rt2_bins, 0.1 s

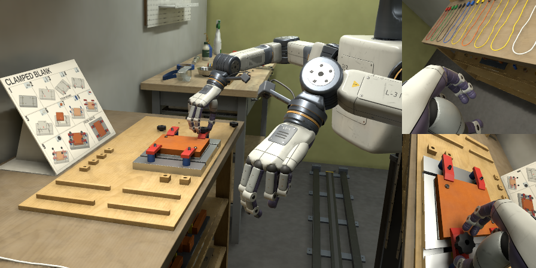R 453 -324 86, 4 2 -100, 85 53 4, 40, tips 15 19 124, 24 74 125, 6 74 125, -10 41 64, -21 39 59. L 505 413 166, 4 0 -100, -85 -53 -4, 32, tips 15 -23 124, 23 -70 126, 6 -70 125, -10 -40 66, -22 -39 59. Base. Camera 752 1081 494, -20 -94 -29, -98 20 3

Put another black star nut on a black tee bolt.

0 128 128 130 128 128 128 135 128 127 128 128 129 128 128 129 128 128 128 129 128 128 128 128 128 128 128 128 128 171 128 128 128 128 128 128 128 128 128 128 128 128 128 128 128 128 128 128
